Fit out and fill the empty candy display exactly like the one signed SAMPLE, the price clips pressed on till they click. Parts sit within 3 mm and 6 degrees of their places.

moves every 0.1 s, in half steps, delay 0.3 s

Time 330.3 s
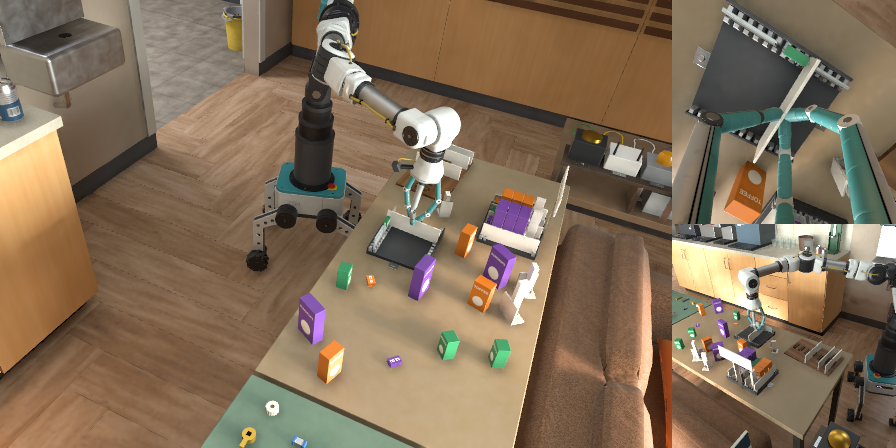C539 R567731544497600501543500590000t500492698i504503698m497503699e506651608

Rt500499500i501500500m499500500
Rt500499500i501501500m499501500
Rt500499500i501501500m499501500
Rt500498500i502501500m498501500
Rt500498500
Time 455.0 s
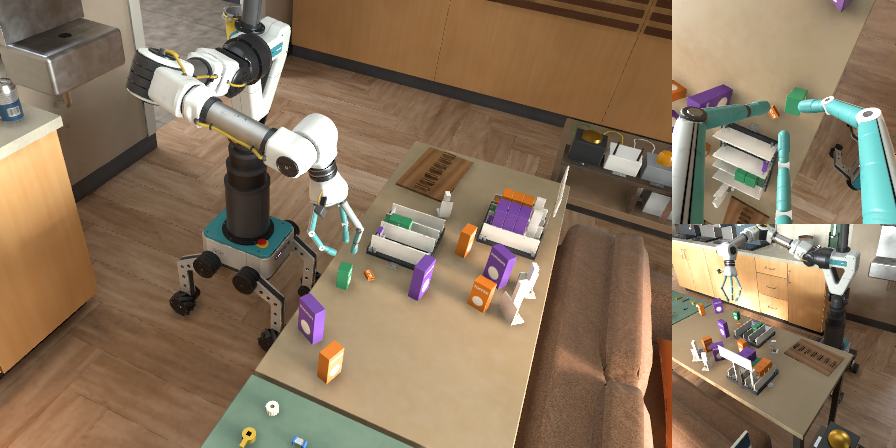C539 R516711491531595500426524563038t500475699i522513699m478513699e414630526

R497496504
hold
hold
B501505507
B503516522
B504529539
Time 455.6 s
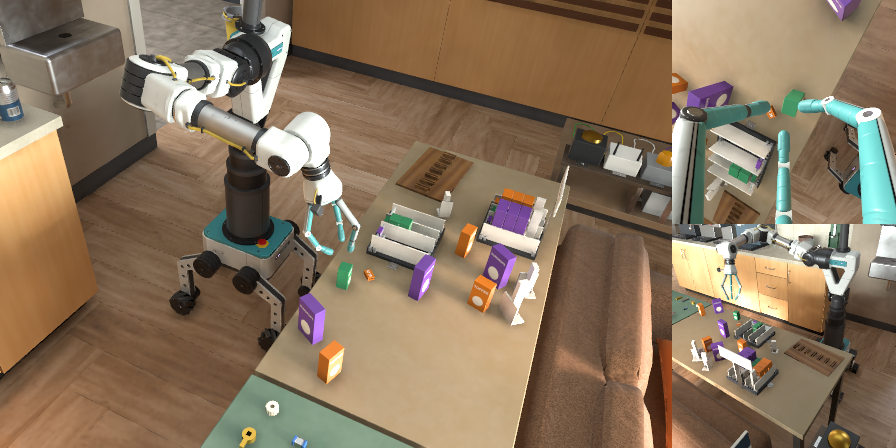C539 R515710490532595500424526559038t500475699i522513699m478513699e409634526

B505541554
B506549564
B506551568
B506549566
B505542559
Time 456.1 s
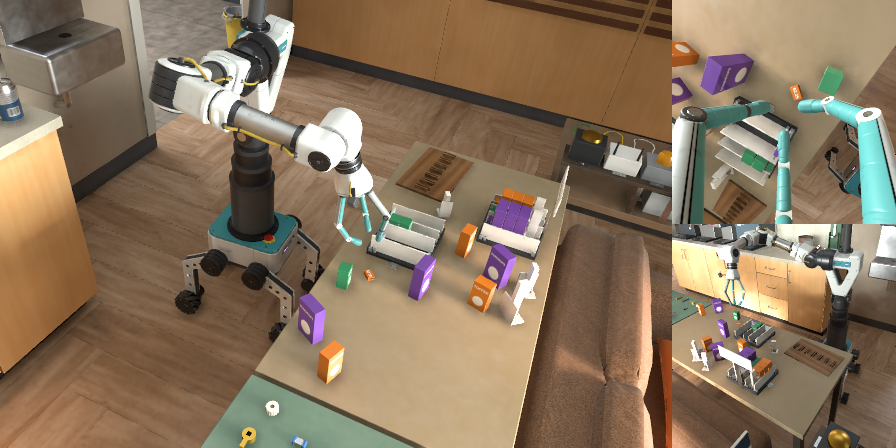C539 R542710510531595504417525550038t500475699i522513699m478513699e439632536

B504533547
R494504491502500498500 B503520531
B502508514
R495502490
hold
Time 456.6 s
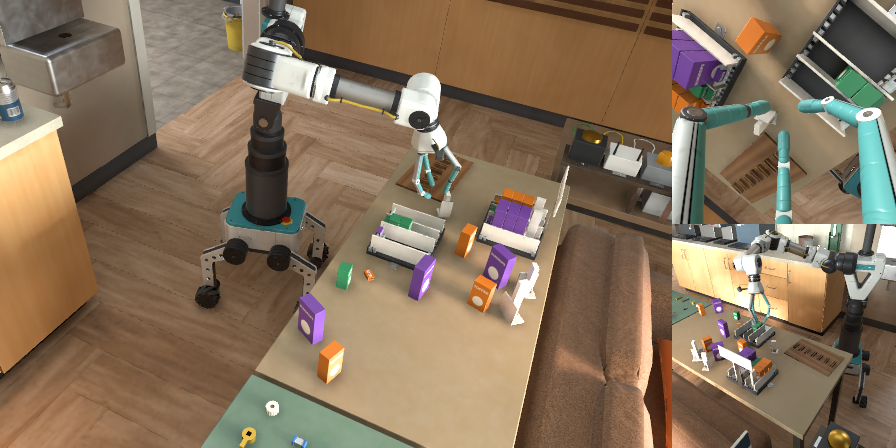C539 R583709556529595509408525531038t500475699i522513699m478513699e473634555

hold
hold
hold
hold
hold
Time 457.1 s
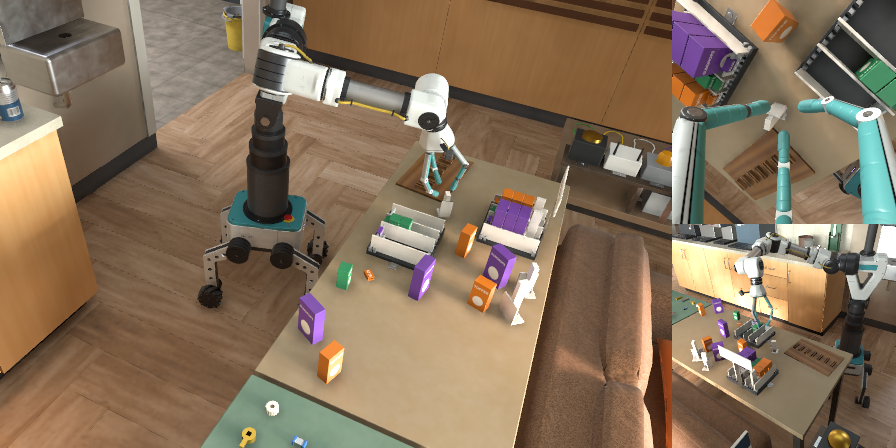C539 R585711555530595511408526530038t500475699i522513699m478513699e473635554

hold
hold
R487500491500498498500
R476504478498494498500
R455512456497488494500e454550485
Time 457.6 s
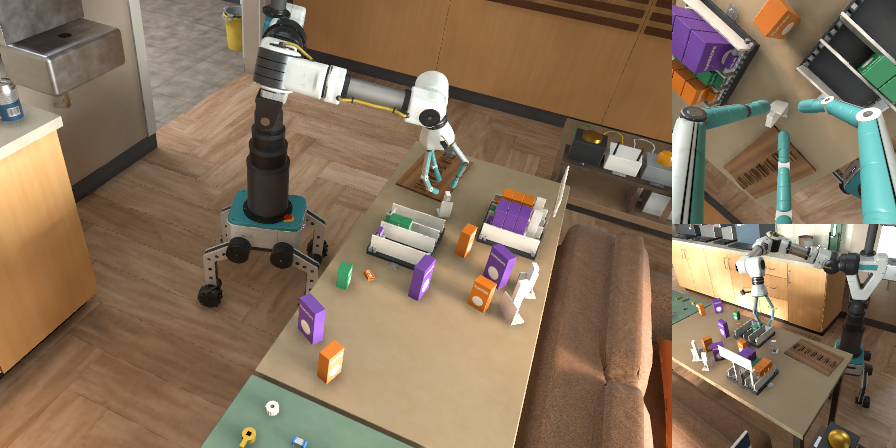C539 R585710557530595510408526530038t500475699i522513699m478513699e473634555

R439520436495484492500e440544488
R424528421495478490500e427518497
R410532409493472489500e422498506
R399534398491468487500e419494510
R392538390490466485500e423498512
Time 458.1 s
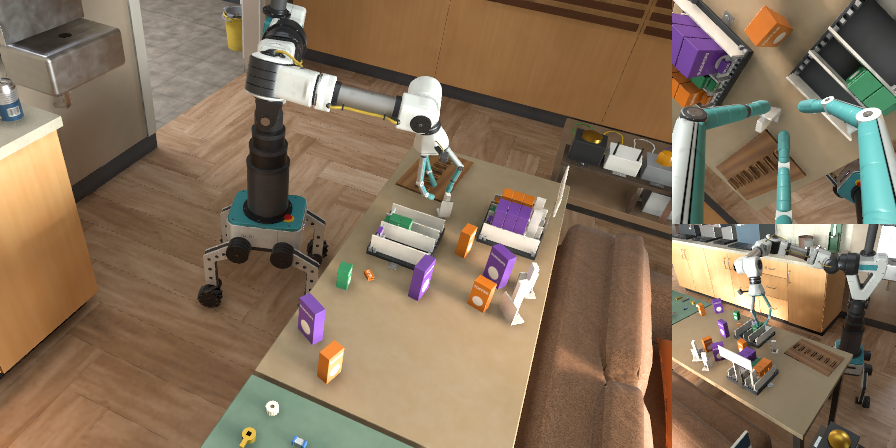C539 R579712550532594511407529524038t500475699i522513699m478513699e464640553

R390540384488464483500e429508511
R388542383488462483500e437518508
R388540383486462481500
R388542385486464481500
R394548390486466483500
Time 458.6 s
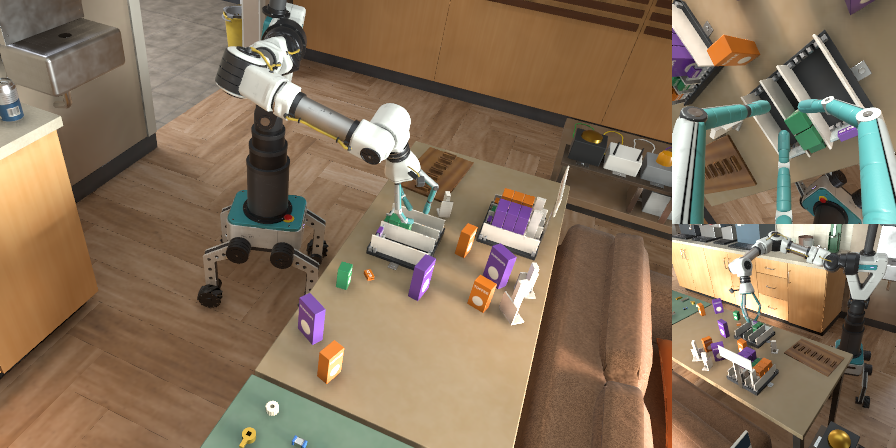C539 R561719530539591514408539502038t500475699i522513699m478513699e449638556

R401558397486470485500
R421562417489476489500
R446558445491484493500
R469544471
R487526489496496498500
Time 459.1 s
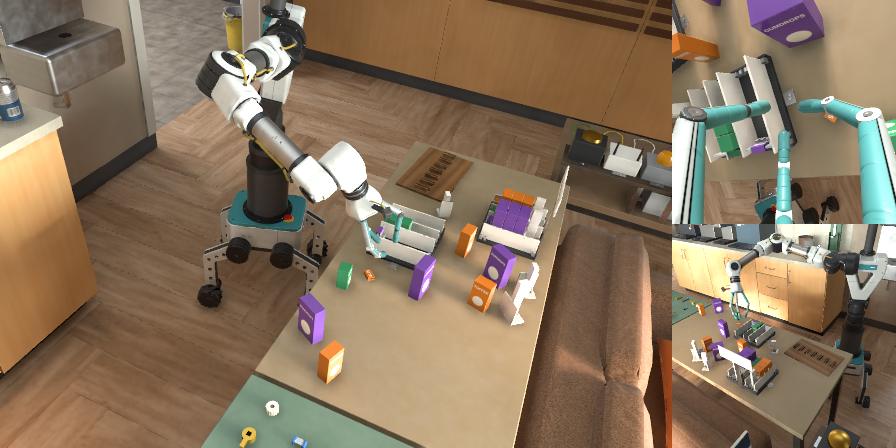C539 R543727510546588516415548480038t500475699i522513699m478513699e442643556

hold
hold
hold
hold
hold
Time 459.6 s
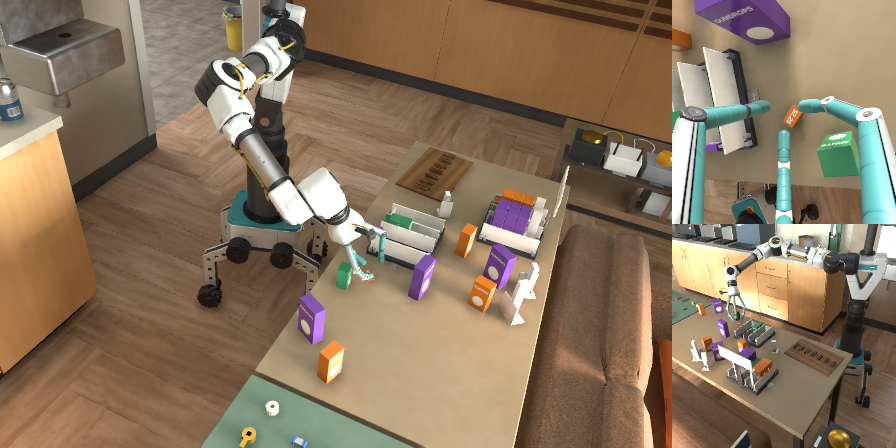C539 R536736502548586516418550473038t500475699i522513699m478513699e442648555

hold
hold
R498496504
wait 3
R499498506
R499504510500502500500
R499512512
R499522508
R499528506
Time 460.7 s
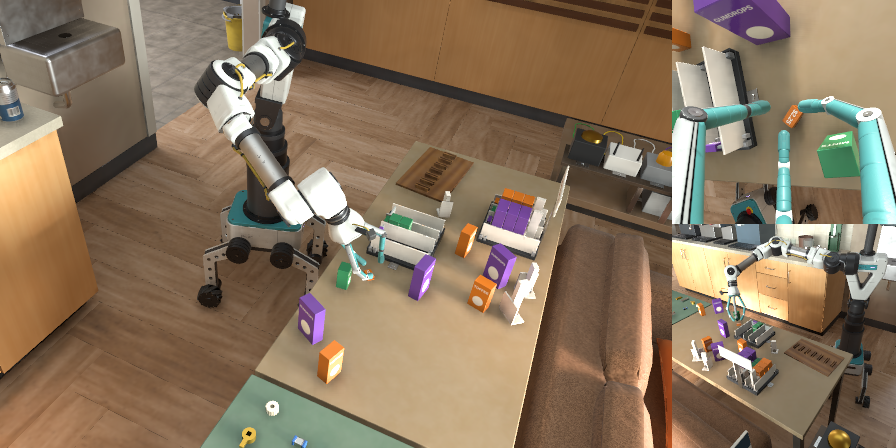C539 R536736503547587516418550472038t500475699i522513699m478513699e442647555

R500530504
hold
R500510502
hold
hold
